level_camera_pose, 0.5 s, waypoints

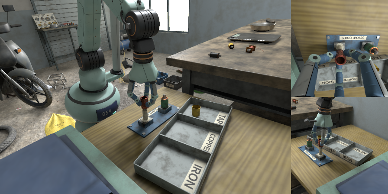R -27 300 518, -5 100 5, 96 4 27, 21, tips 0 -17 147, 19 8 147, -15 7 145. Base. Camera 407, -4 48 88, 100 8 0
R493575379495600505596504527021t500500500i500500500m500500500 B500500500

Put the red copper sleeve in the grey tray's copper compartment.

R505571373495600504596503526006t500515493i478489488m518491490
